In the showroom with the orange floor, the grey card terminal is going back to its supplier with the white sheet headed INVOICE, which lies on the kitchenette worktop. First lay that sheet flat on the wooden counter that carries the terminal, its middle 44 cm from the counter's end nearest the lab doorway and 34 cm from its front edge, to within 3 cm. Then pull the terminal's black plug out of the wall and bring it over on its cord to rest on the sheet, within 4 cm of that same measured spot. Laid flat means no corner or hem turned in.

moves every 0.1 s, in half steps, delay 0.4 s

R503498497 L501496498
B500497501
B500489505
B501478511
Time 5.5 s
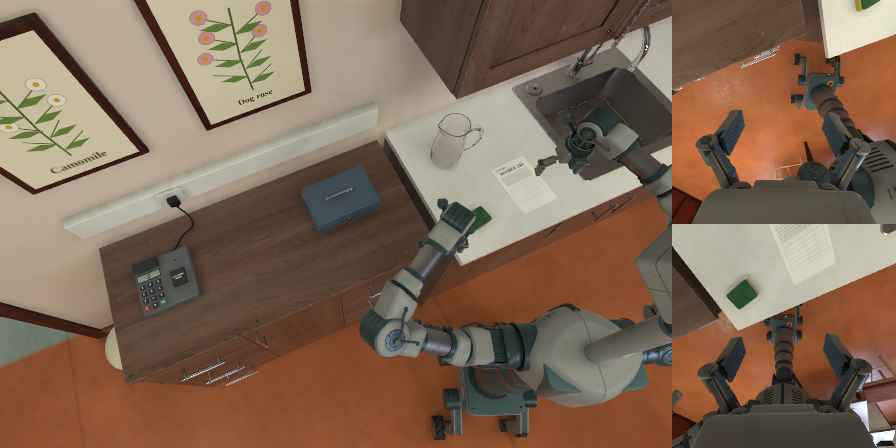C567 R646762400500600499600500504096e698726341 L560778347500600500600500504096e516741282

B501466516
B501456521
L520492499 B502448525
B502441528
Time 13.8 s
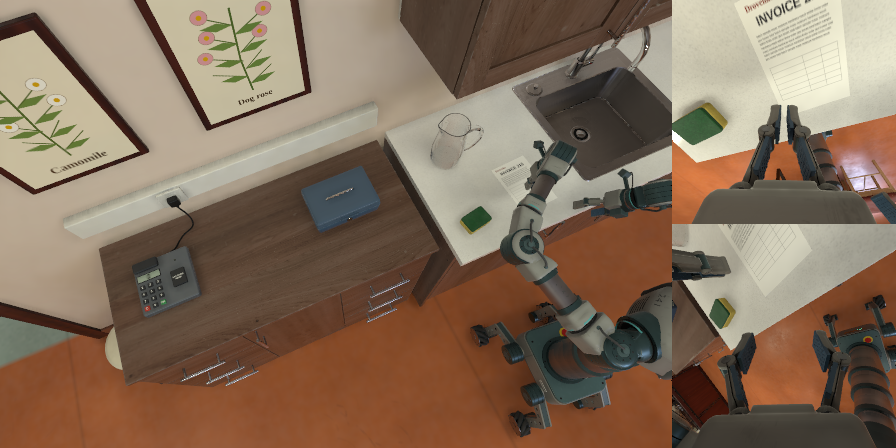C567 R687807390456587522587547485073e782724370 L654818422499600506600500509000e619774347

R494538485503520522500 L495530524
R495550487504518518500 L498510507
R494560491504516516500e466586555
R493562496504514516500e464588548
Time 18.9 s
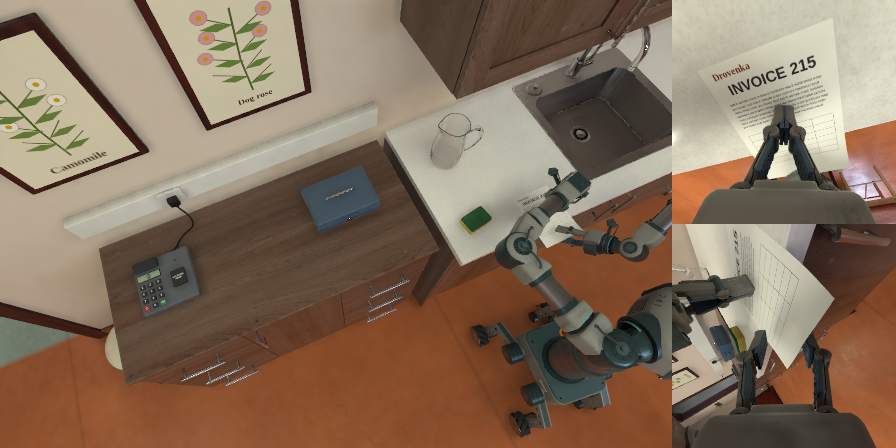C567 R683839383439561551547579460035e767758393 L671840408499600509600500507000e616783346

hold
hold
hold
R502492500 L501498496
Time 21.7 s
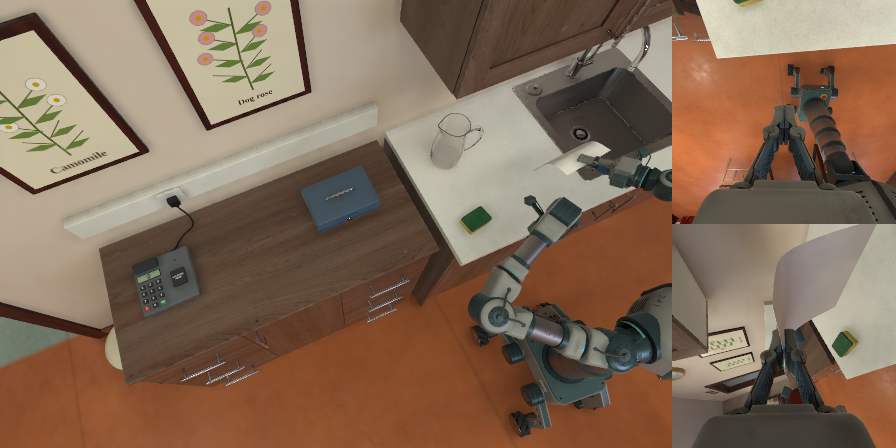C567 R670764412428534560526594478001e787727373 L634799360500600500595500530000e588769300

hold
hold
R505496497
B500501500
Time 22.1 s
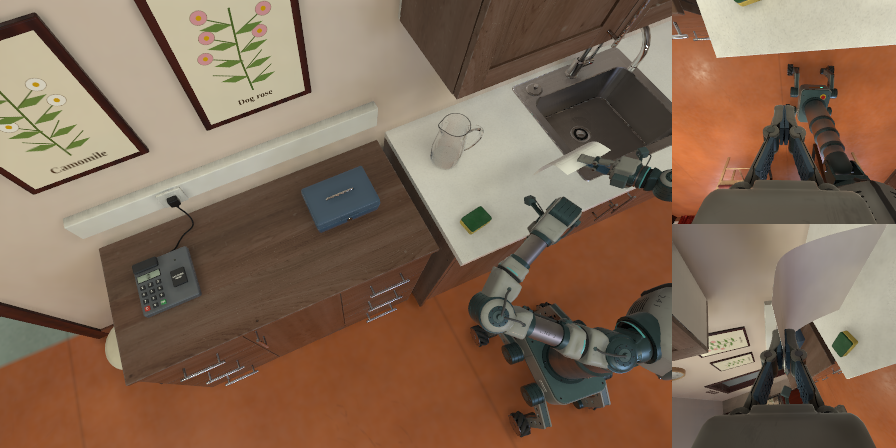C567 R670764412428534560526594478001e787727373 L634799360500600500595500531000e588769300

B501504500
B501508500
R498498499 B501512500
B502516501
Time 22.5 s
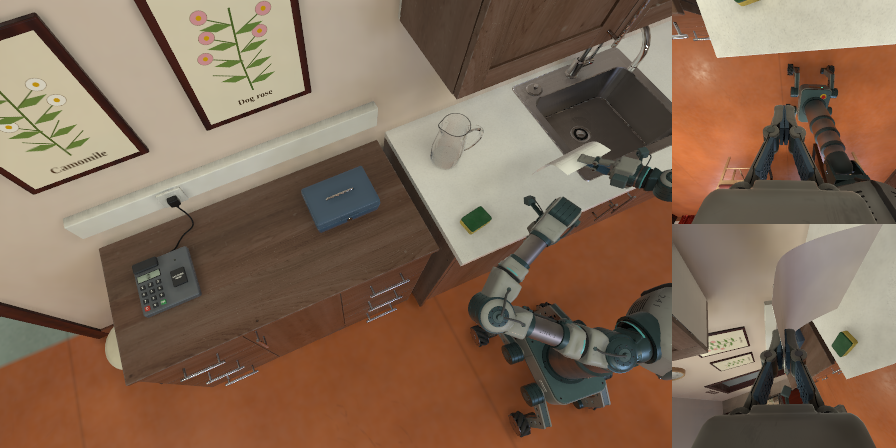C567 R670764412428534560526594478001e788727373 L634799360500600500595500531000e588769300

B503520501
B504524501
B504527501
B504531501
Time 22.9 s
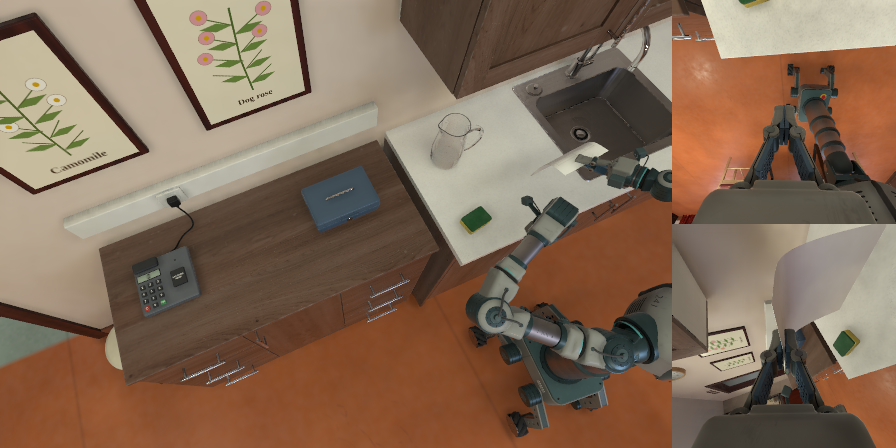C567 R668764411428534560526594477001e785727372 L631799359499600500595501531000e585769299

B505535502
B505539502
B506542502
B506546502
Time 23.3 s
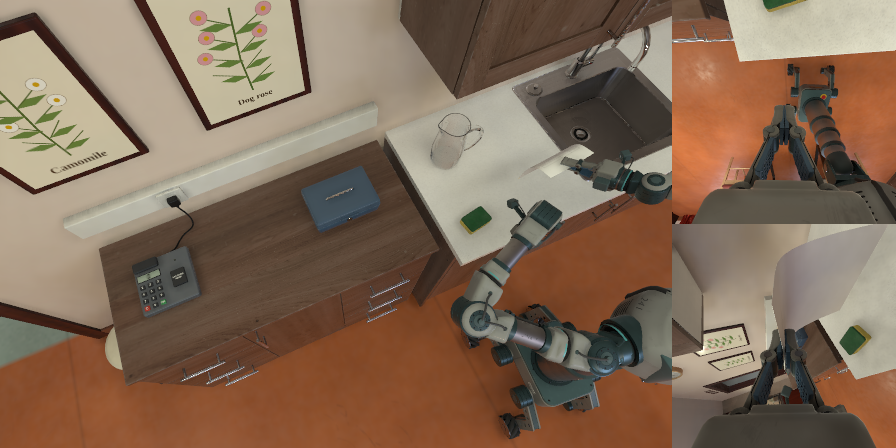C567 R656764409428534560526594478001e774727371 L620799357500600500595500531000e575769297

B507549502
B507552502
B508554502
B508557502
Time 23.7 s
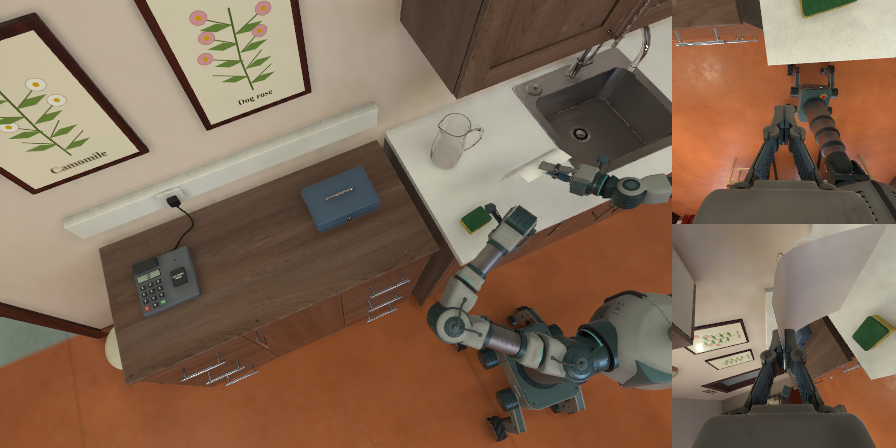C567 R638764406427534559526594478001e757727368 L602799353500600500595500532000e559769293

B508560502
B509563503
B509565503
B509567503
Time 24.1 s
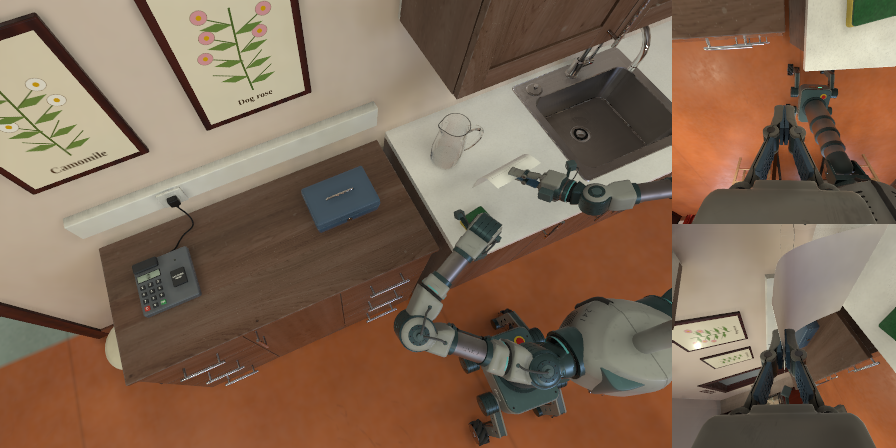C567 R615764401427534559526594478001e735727365 L579799348500600500595500532000e537769288

B509569503
B510571503
B510572503
B510573503
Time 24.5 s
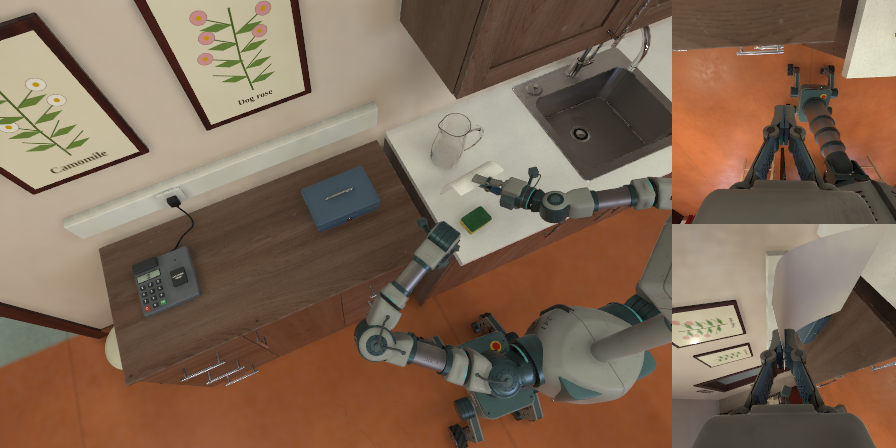C567 R587764395426534558526594478001e708727360 L552799342500600500594500533000e510769282

B510574503
B511575503
B511576503
B511576503
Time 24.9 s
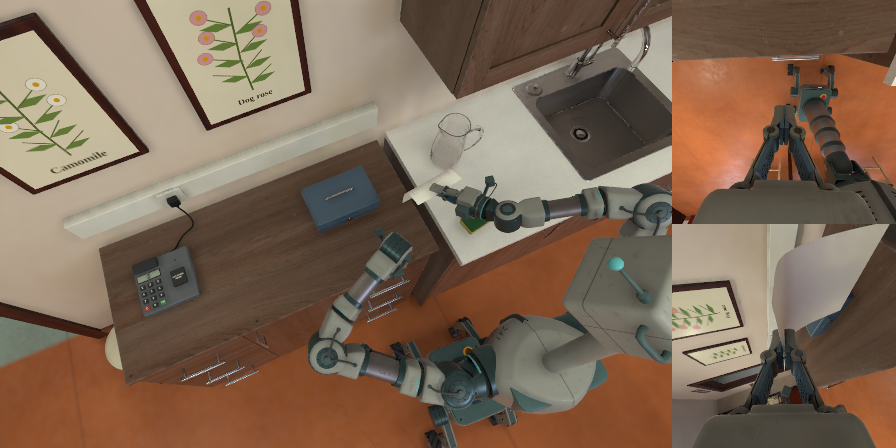C567 R555764388426534558527594478001e677727354 L520799335500600500594500534000e480769274

B510576503
B510576503
B510576503
B511575503
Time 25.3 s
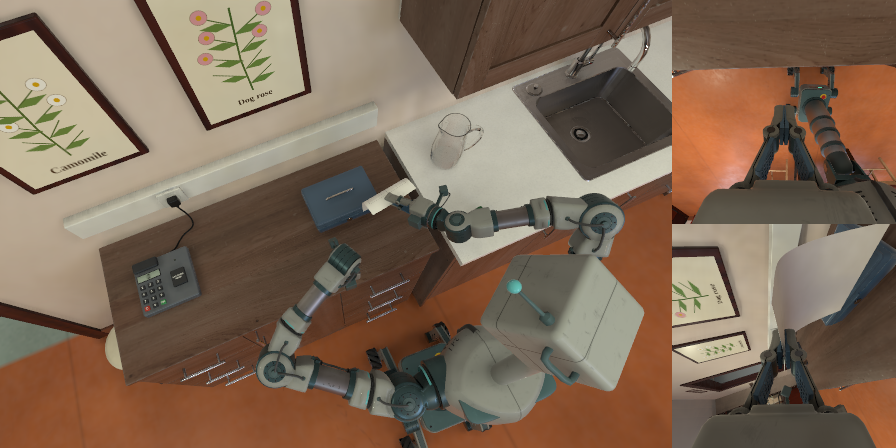C567 R522764381425534557527594479001e644727348 L488799327500600500594500535000e448769266

B511574503
B510573503
B510572503
B510571503
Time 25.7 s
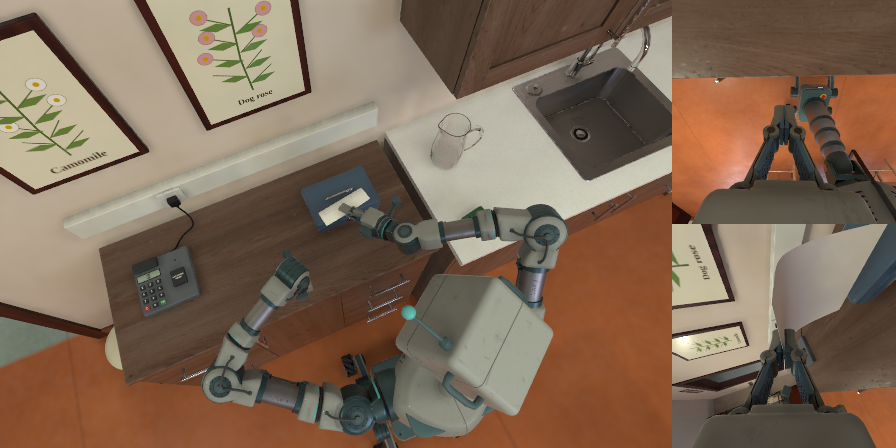C567 R488764373425534556527594479001e611727341 L455799319500600500593500536000e416769258

B509569503
B509568503
B509566503
B509563502
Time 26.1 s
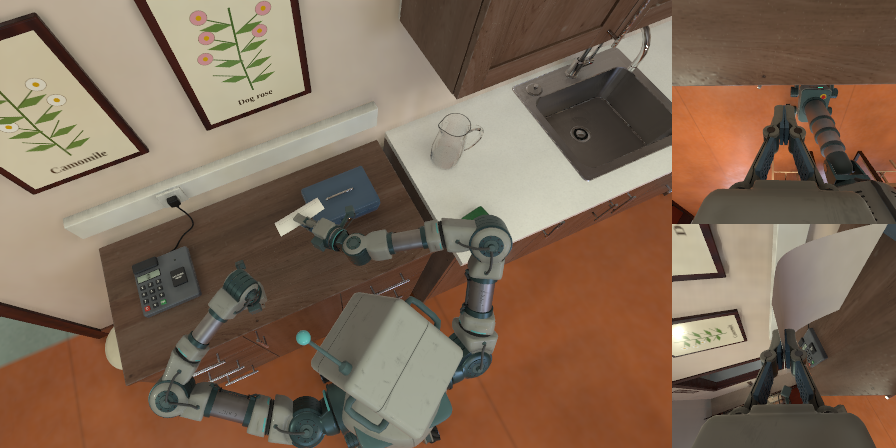C567 R456764365424534556527594479001e579727335 L423799311500600500593500537000e385769250

B508561502
B508559503
B508556503
L504496499 B508552502
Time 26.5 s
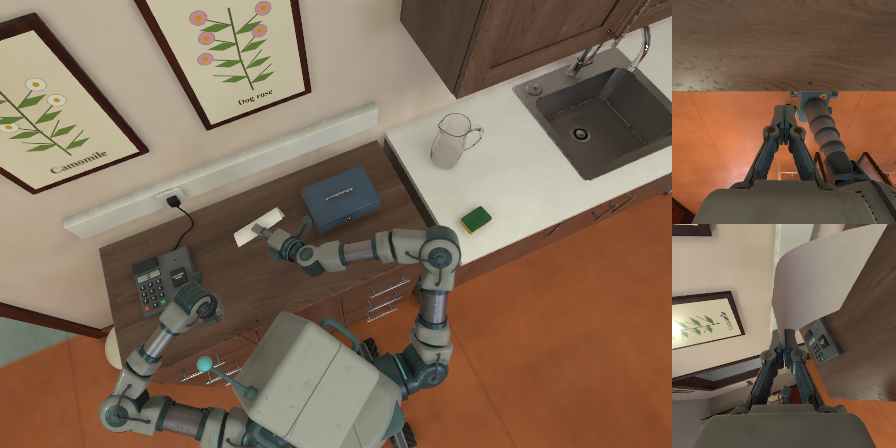C567 R427764358424534555528594479001e550727328 L394799303500600500593500537000e356769241

B507549502
B506547502
B506544502
B506540501
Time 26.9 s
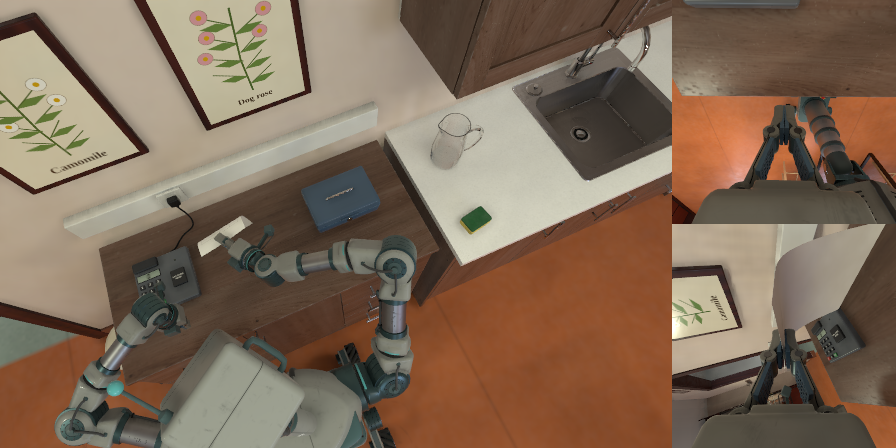C567 R401764351424534554528594480001e524727322 L369799296500600500592500538000e331769234

B505536501
B504532501
B504529501
B504525501
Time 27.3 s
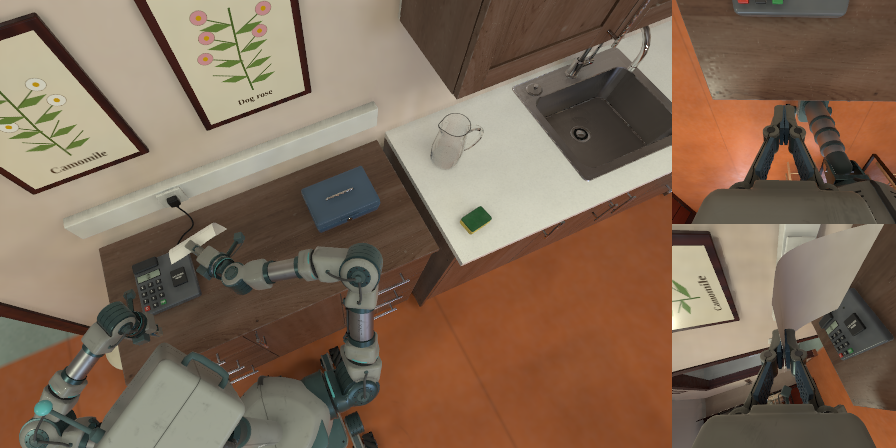C567 R381764346423534554528594480001e504727317 L349799291500600500592500539000e311769229

B503521501
B502517501
B502513501
B501509501
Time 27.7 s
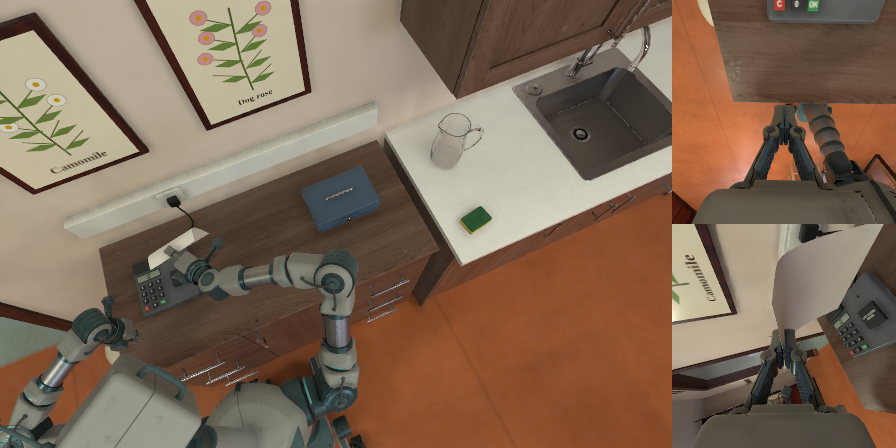C567 R368764342423534554528594480001e490727314 L336799287500600500592500539000e297769225

B501505500
hold
hold
hold
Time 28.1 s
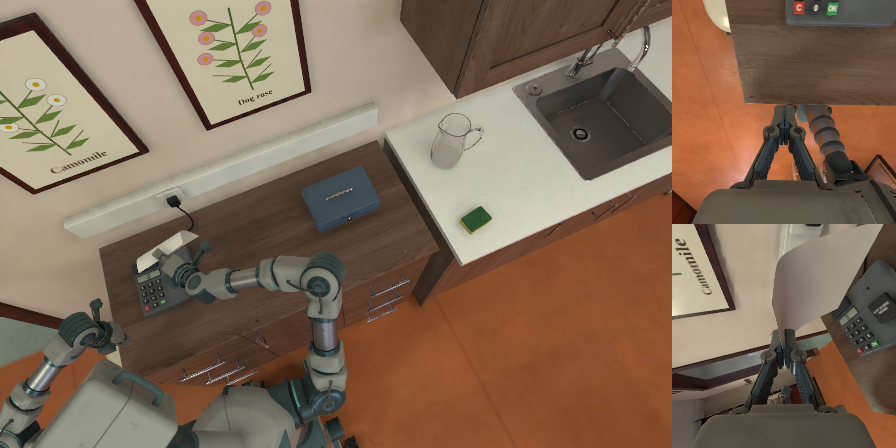C567 R361764340423534554528594480001e482727312 L329799285500600500592500539000e290769222

hold
hold
hold
hold
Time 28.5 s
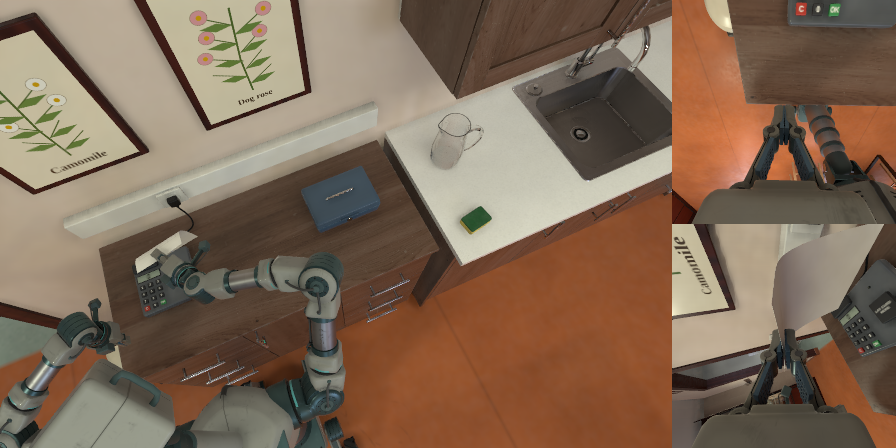C567 R361764340423534554528594480001e481727312 L329799285500600500592500539000e288769222

hold
R512512526500502500500
R521528555500504500500
R526538576500506502500
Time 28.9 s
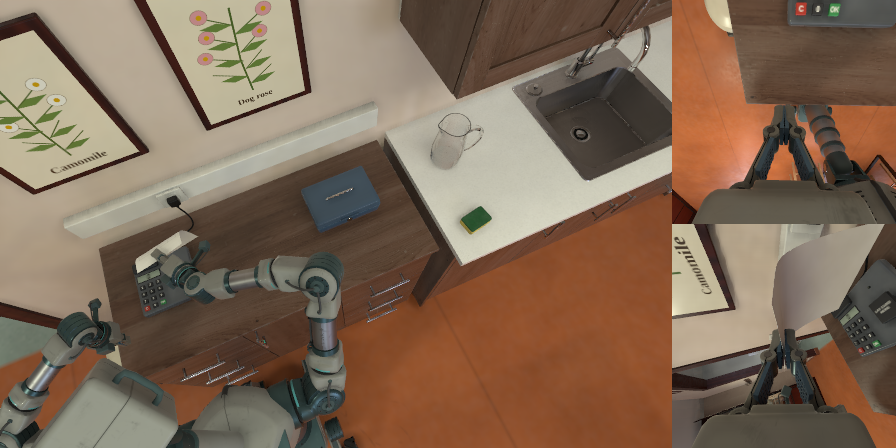C567 R360764340423534554528594480001e480727312 L328799285500600500592500539000e288769222

R529542586500506502500e510540535
R529544588502506500500
R531544585502508500500
R531544585500508500500
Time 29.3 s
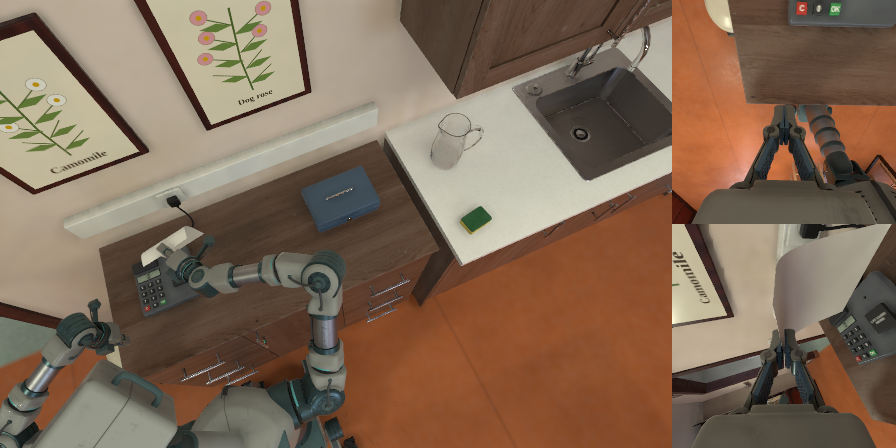C567 R363768348424535555528594479001e482730315 L328799285500600500592500539000e288769221

R528544584500508500500
R529548579500508502500e509562537
R530552567502508501500e511568536
R532560529e517562529
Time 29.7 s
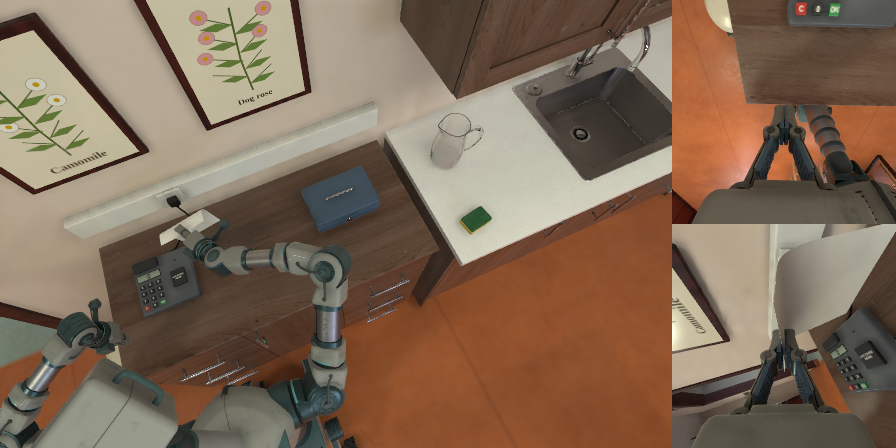C567 R368779367427535559527594478001e485739322 L328799285500600500592500539000e288769221

R528566489
R526568463498500500500
R524566453497500497500
R523568451491500490500
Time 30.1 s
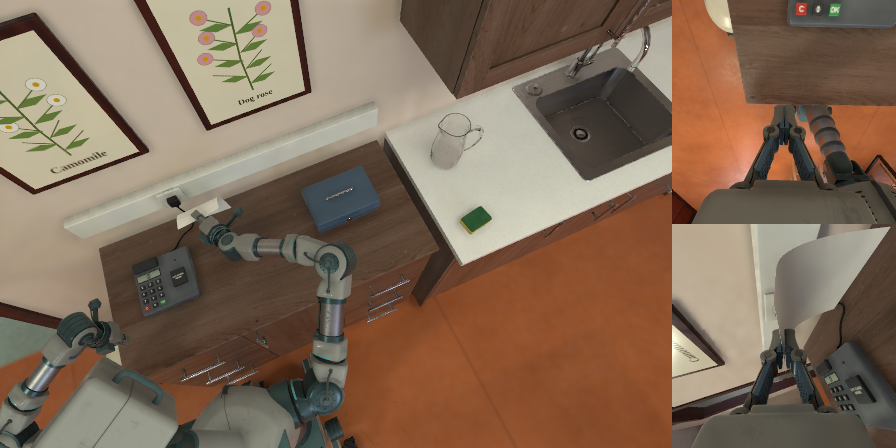C567 R374790383430534563526594477001e487751329 L328799285500600500592500539000e288769221

R521568452484500483500e499512504
R522568456481500480500e495508503
R521566458483500481500e493506504
R518560463e493514506
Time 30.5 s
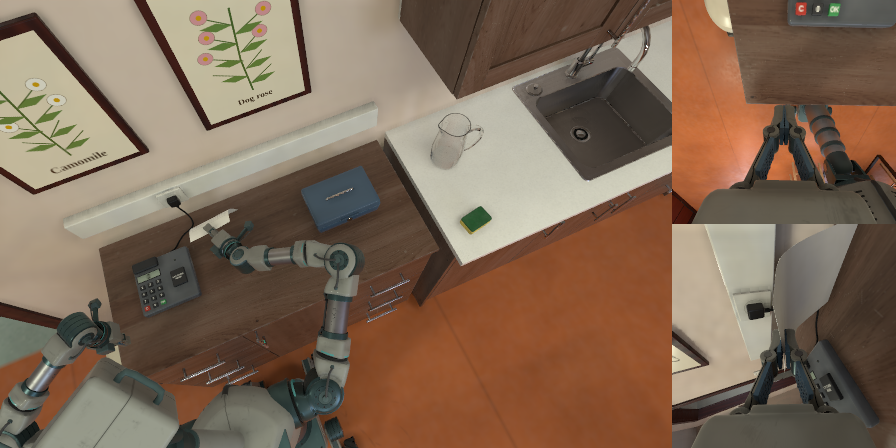C567 R379805375431537563527593476001e493762333 L328799285500600500592500539000e288769221

R515552470497500497500e498528509
R514552474
R513552476
R511548479
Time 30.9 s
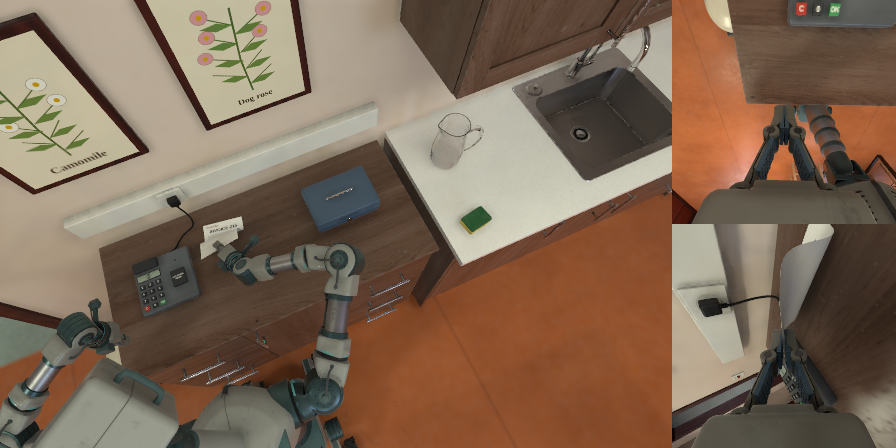C567 R383820366437552558539585465001e493764333 L328799285500600500592500539000e288769221

R510542481
R507524488
hold
R501498498
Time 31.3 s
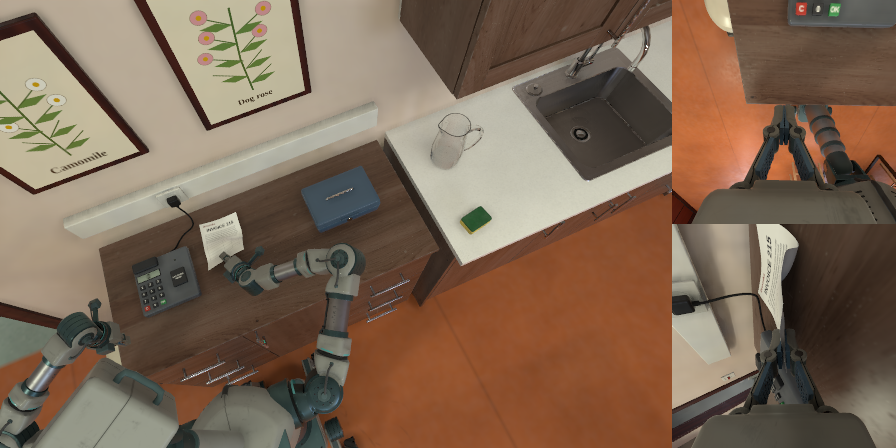C567 R386832361437553557539585465001e493771335 L328799285500600500592500539000e288769221

hold
hold
hold
hold
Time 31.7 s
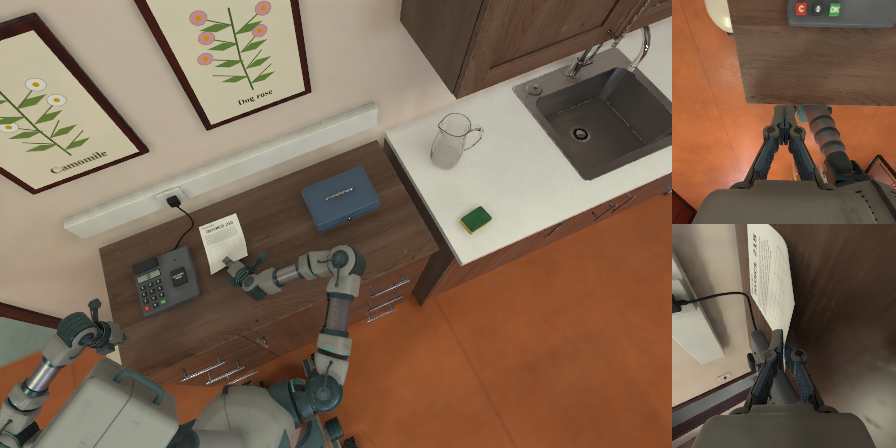C567 R387837359437553557539585465001e494777336 L328799285500600500592500539000e288769221

R502496500
hold
hold
R502498500
hold
R502498500500500500512
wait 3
R511496487e506492499
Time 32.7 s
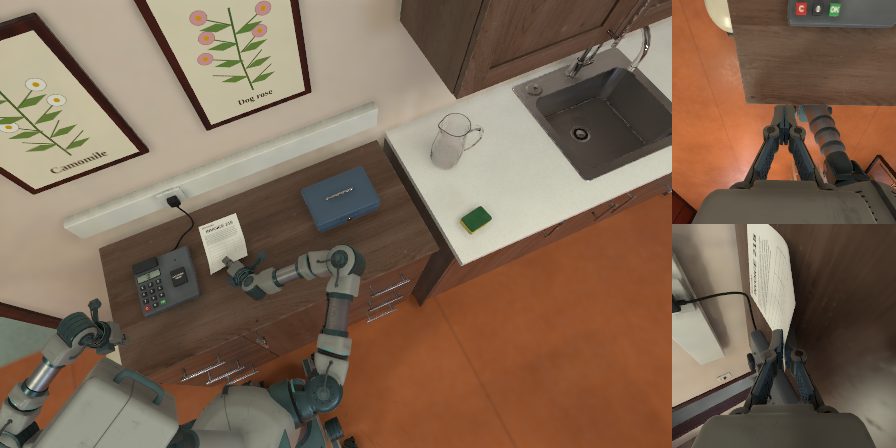C567 R386837359437553557539585465001e493777336 L328799285500600500592500539000e288769221

R529494466e519490495
R538488452e527502493
R538484452500500498500e534512494
R528476464504496493506e525504494
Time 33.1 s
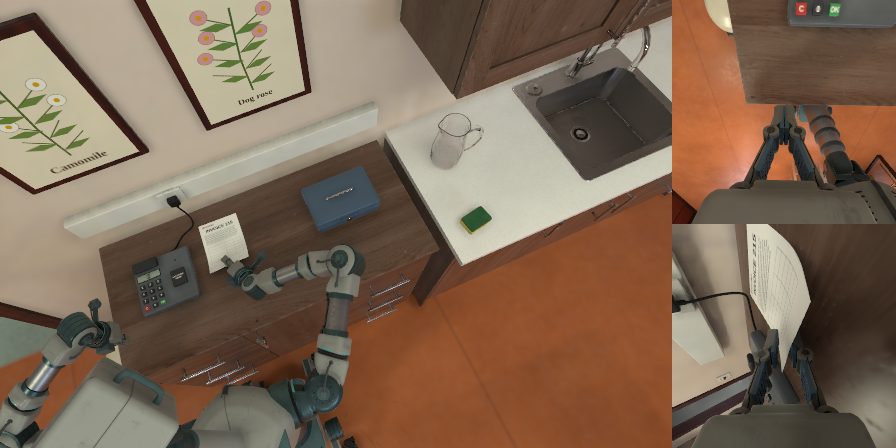C567 R386837359437553557539585465014e493777336 L328799285500600500592500539000e288769221

R515464486514492482500e505470495
R499452504519490477507e478444493
R482444519519490475500
R477448524517492475505
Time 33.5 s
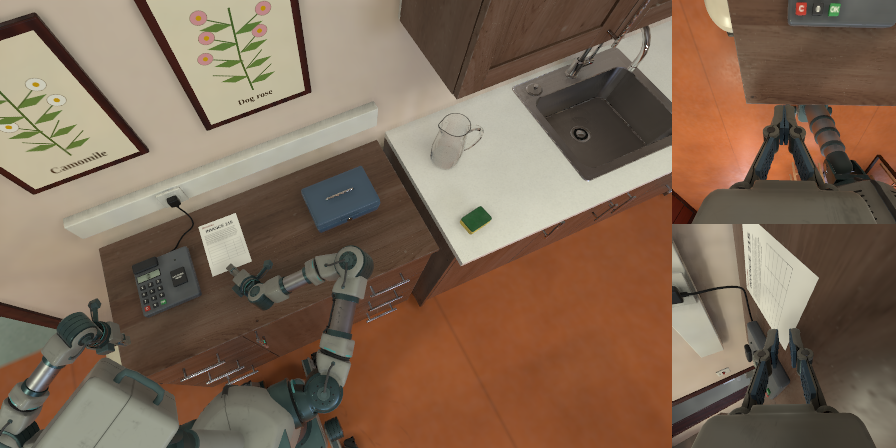C567 R394834349438553557542585466017e500776334 L329799285500600500592500539000e288769221

R478462520515492478500
R480474519518490479505
R478478522518490479500
R472476527519490477506
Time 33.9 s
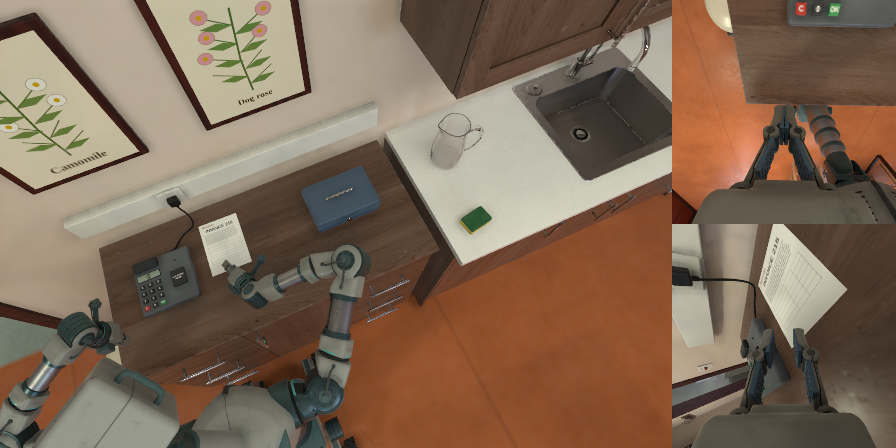C567 R392825352442556560556580479026e497767333 L329799285500600500592500539000e288769221

R463470534521490474500
R457466537520488473506e434456483
R456464539520488473500e433458479
R456462539521488474506e435466479
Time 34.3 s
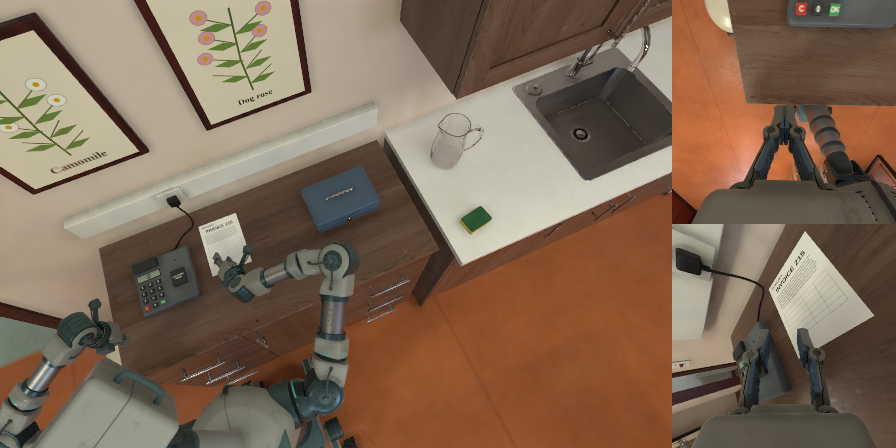C567 R385819358448557563572570495040e486756331 L328799285500600500592500539000e288769221

R458464539521488474500
R458464539521488474506
R458464539523490474500e442500491
R458464539523488474506e448512498
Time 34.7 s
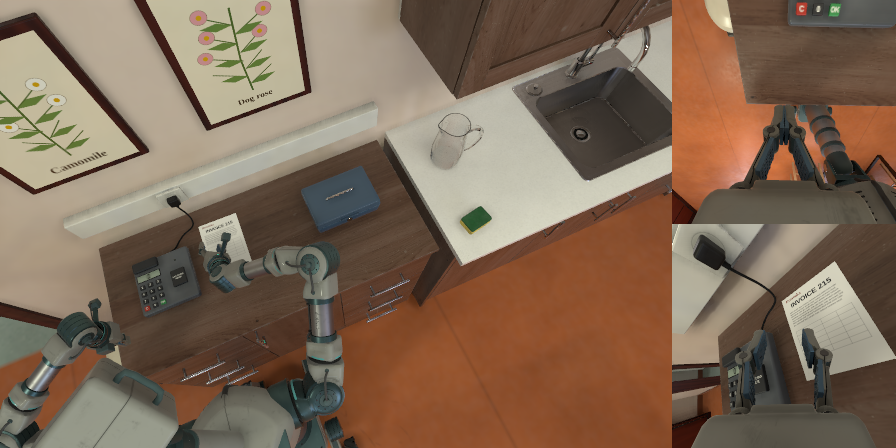C567 R375812366454558568584553512053e473747327 L328799285500600500592500539000e288770221

R458466539521488474500
R458466539521488474506
R456464539523488474500
R459464536521490474505e444520491
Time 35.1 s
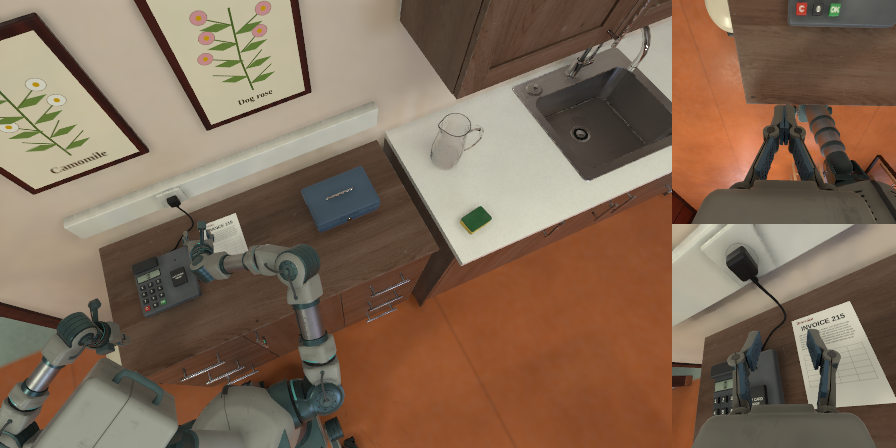C567 R367806374459556572590535524061e464744324 L328799285500600500592500539000e288769221

R464468531519490477500
R475478523515492484500
R490488511
hold
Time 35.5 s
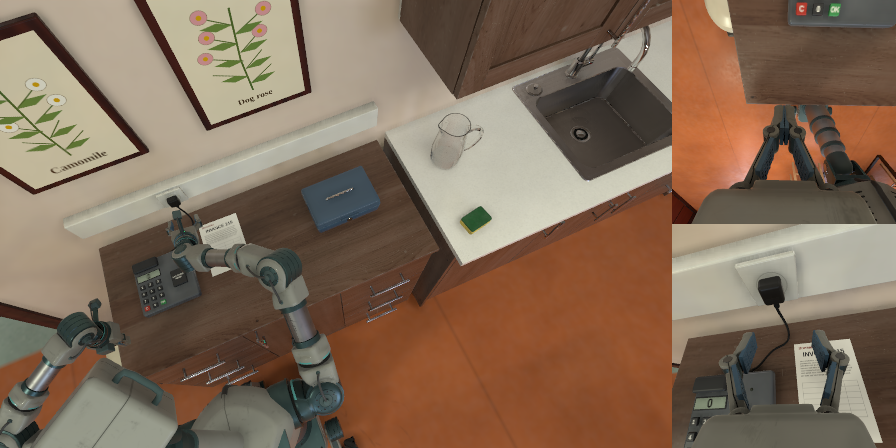C567 R357799383463553577593512536073e452745322 L328799285500600500592500539000e288769221

hold
hold
R504496499
R502498501
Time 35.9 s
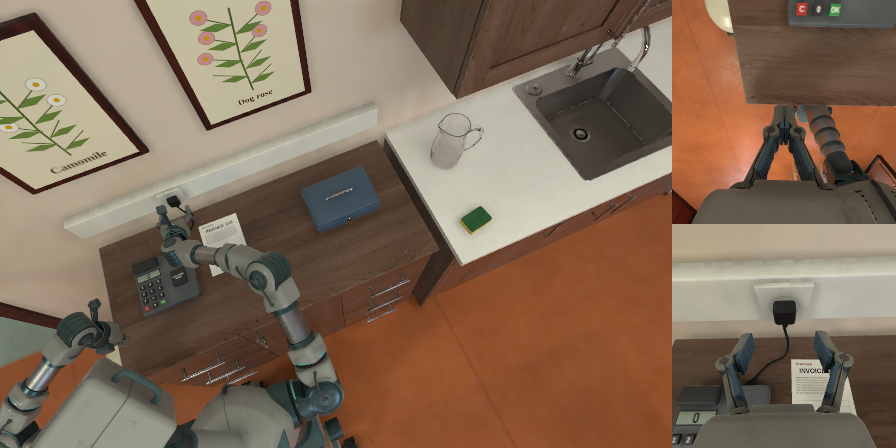C567 R352796387465550579592500540076e445747320 L328799285500600500592500539000e288769222

R497508515
R491520529500500500491e479542513
R488522538e473552517
R488514538500500500482
R490506533
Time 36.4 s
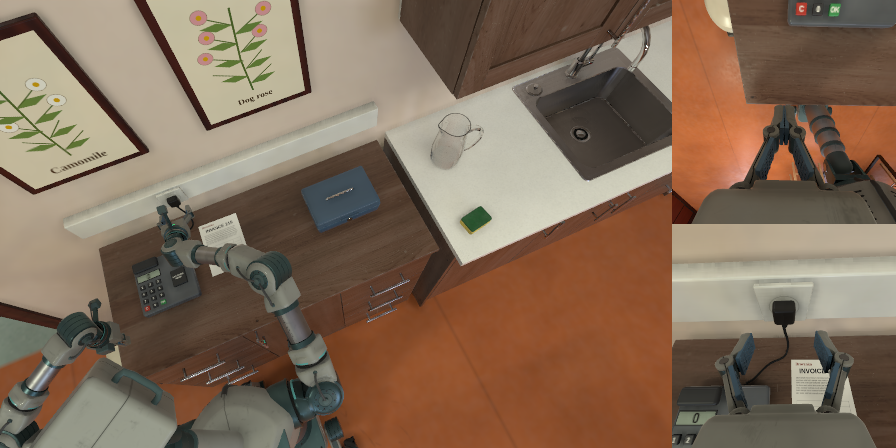C567 R352796387465550579592500540076e445748320 L328799285500600500592500539000e288769222

R491500529
R496498517
hold
hold
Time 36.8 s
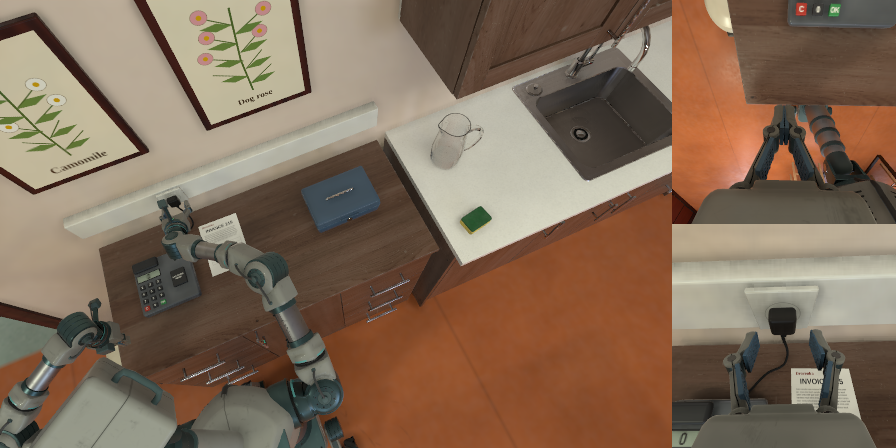C567 R349801395466551579592500540059e441756323 L328799285500600500592500539000e288769222

R503496497502500501460
R503496497500500502460
R503496497500500500460
R504496499500500500462
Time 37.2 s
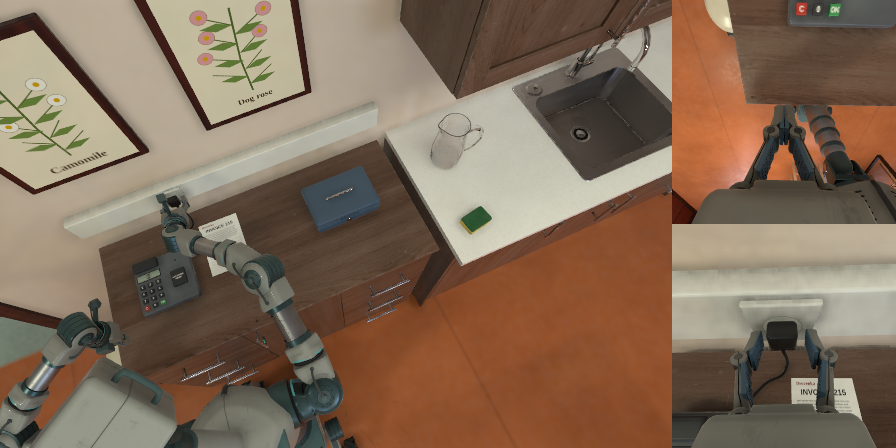C567 R347801399465551579592500540054e438759323 L328799285500600500592500539000e288769222

R507496496
R514496482
R522496464
R529496448
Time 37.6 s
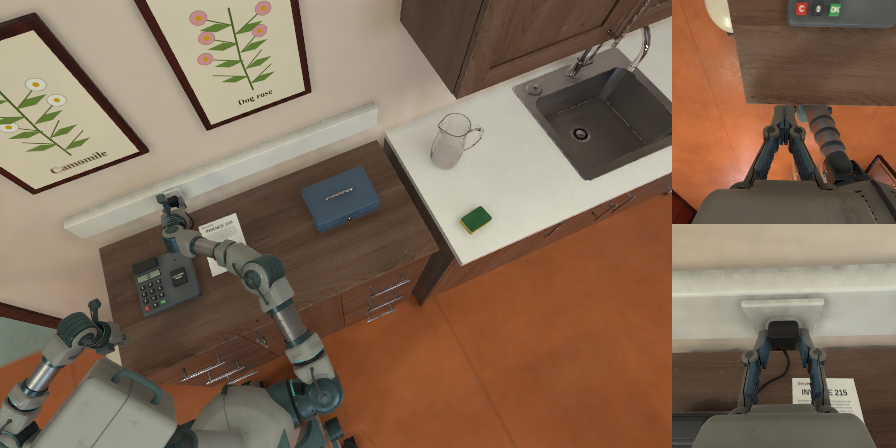C567 R347801399465550579592500540035e438759323 L328799285500600500592500539000e288769222

R530496444
R519496469
hold
hold
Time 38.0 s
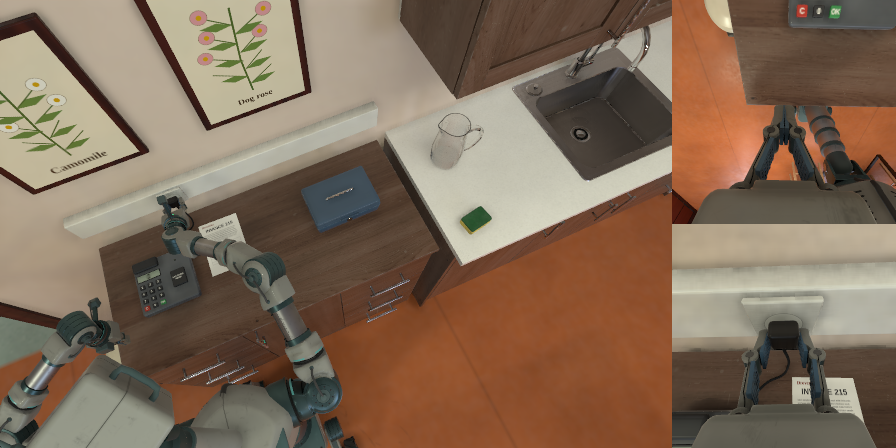C567 R348801396465549580591500541035e443755323 L328799286500600499592500539000e288769222

hold
hold
hold
R503496497
